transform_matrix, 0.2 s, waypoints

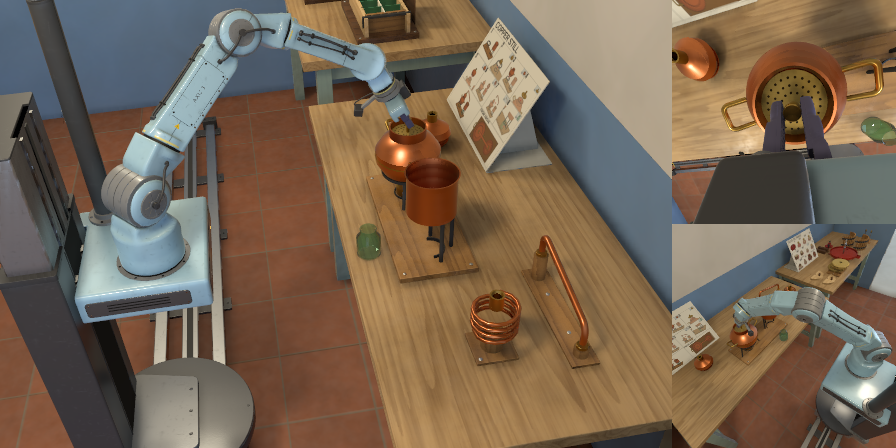R 708 240 221, 49 0 -87, 0 -100 0, 17. Base. Camera 335 -1336 1176, 9 78 -62, 99 -15 -6
matrix: 0.869 -0.001 0.495 0.708 -0.001 -1.000 -0.001 0.240 0.495 0.000 -0.869 0.221; gripper: 0.017
base: 0.000 0.000 0.000

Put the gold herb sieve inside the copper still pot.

matrix: 0.869 -0.001 0.495 0.708 -0.001 -1.000 -0.001 0.240 0.495 0.001 -0.869 0.216; gripper: 0.009
